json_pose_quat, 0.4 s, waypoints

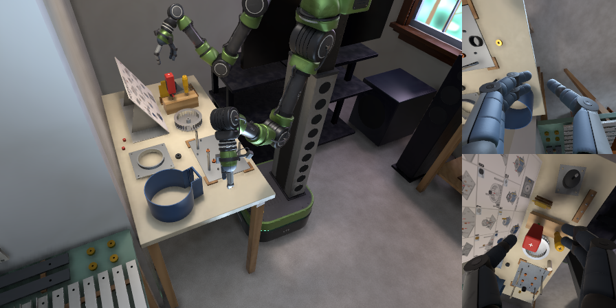R 493 -423 1085, 12 0 -99, -87 -47 -11, 71, tips 0 -45 146, 12 43 147, -12 43 147. L 483 420 1030, 0 0 -100, 23 97 0, 25, tips 0 22 146, 12 -20 147, -12 -20 147. Base. Camera 745 1065 1867, -27 -65 -71, -92 38 1
{"right": {"position": [0.493, -0.423, 1.085], "rotation": [0.032, -0.857, 0.512, -0.052], "gripper": 0.071, "thumb": [0.000, -0.045, 0.146], "index": [0.012, 0.043, 0.147], "middle": [-0.012, 0.043, 0.147]}, "left": {"position": [0.483, 0.420, 1.030], "rotation": [0.001, 0.116, 0.993, 0.000], "gripper": 0.025, "thumb": [0.000, 0.022, 0.146], "index": [0.012, -0.020, 0.147], "middle": [-0.012, -0.020, 0.147]}, "base": [0.000, 0.000, 0.000]}

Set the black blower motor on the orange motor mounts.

{"right": {"position": [0.455, -0.542, 0.968], "rotation": [-0.001, -0.812, 0.584, -0.002], "gripper": 0.072, "index": [0.012, 0.044, 0.147], "middle": [-0.012, 0.044, 0.147]}, "left": {"middle": [-0.012, -0.021, 0.147]}}
